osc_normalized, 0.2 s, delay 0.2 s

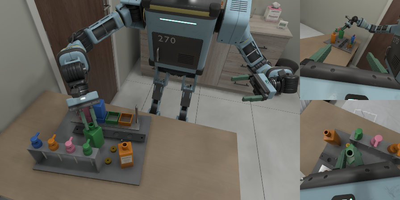R 657 -201 980, 45 44 -78, 71 -70 1, 22. L 331 324 1052, 38 -92 -7, -92 -39 8, 110. Base. Camera 1041 139 1560, -70 -20 -69, -30 95 3

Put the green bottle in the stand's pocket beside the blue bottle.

[-0.094, 0.000, 0.017, -0.004, 0.006, -0.222, 0.76, 0.000, 0.000, 0.000, 0.000, 0.000, 0.000, -1.00, 0.000, 0.000, 0.000]
